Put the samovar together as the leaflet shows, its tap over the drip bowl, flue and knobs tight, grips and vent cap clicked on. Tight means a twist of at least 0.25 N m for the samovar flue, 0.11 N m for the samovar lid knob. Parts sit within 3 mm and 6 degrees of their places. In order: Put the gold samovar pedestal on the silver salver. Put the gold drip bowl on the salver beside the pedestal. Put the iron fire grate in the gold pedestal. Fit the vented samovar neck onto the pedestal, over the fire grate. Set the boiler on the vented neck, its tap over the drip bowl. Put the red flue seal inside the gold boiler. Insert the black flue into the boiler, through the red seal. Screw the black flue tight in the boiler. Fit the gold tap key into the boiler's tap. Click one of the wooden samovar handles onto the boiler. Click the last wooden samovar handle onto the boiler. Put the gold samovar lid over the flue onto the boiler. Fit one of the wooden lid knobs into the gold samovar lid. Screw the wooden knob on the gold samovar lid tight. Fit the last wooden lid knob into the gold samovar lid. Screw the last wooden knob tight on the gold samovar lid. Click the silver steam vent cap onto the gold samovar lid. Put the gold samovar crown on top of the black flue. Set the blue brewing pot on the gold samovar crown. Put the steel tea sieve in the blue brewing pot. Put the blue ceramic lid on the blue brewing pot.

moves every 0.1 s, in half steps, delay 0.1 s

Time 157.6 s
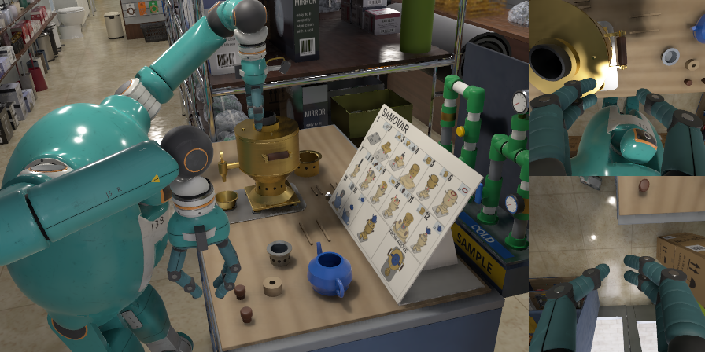C527 R471625404500600500597500523018t500482646i512517647m488517647e405581375 L489606525499600503518503402051t500534646i512466647m488466647e473558592

L485558405500448500500t500493499i500506499m500506499
L485570409500448500500t500499500i500503500m500503500
L485570411500448500500t500495499i500504499m500504499
R500498500 L485570409498448500500t500501500i500500501m500501500
L485570409498448500500e508512412
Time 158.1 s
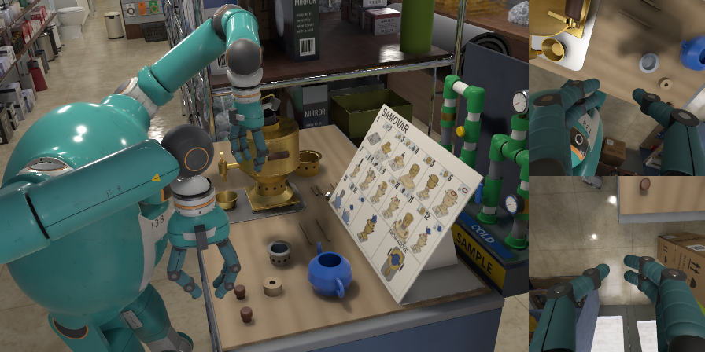C527 R471625405500600499597501523018t500482646i512517647m488517647e405581376 L485625496497600503567504426039t500528645i512472646m488472646e478560568

L485570411500448500500t500502501m500499501
L485570411500448500500
L487570411500448498500
L487572411500450500500
L486572415498452500500
